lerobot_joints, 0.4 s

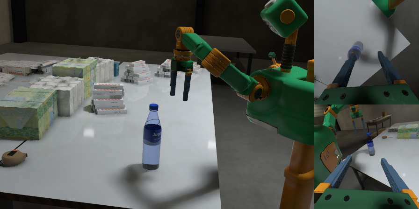R joints 10 43 27 125 -52 91 -19, 269 -110 328, 8 97 -21, 95 -14 -28, 80. L joints 9 119 13 99 -58 105 -75, 268 341 321, 1 1 -100, -100 -1 -1, 60. Torso joints 774. Camera -647 1193 681, 74 -60 -31, -62 -78 6
{"right_j1.pos": 10.2, "right_j2.pos": 42.6, "right_j3.pos": 27.3, "right_j4.pos": 124.8, "right_j5.pos": -52.2, "right_j6.pos": 90.8, "right_j7.pos": -19.2, "right_grip.pos": 100, "left_j1.pos": 8.9, "left_j2.pos": 118.8, "left_j3.pos": 13.3, "left_j4.pos": 99.3, "left_j5.pos": -57.6, "left_j6.pos": 104.8, "left_j7.pos": -74.5, "left_grip.pos": 76, "t1.pos": 774.2}

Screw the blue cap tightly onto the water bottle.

{"right_j1.pos": 10.1, "right_j2.pos": 42.6, "right_j3.pos": 27.3, "right_j4.pos": 124.9, "right_j5.pos": -52.3, "right_j6.pos": 90.7, "right_j7.pos": -19.2, "right_grip.pos": 100, "left_j1.pos": 11.7, "left_j2.pos": 120.7, "left_j3.pos": 9.9, "left_j4.pos": 101.0, "left_j5.pos": -54.8, "left_j6.pos": 104.0, "left_j7.pos": -72.4, "left_grip.pos": 76, "t1.pos": 774.0}
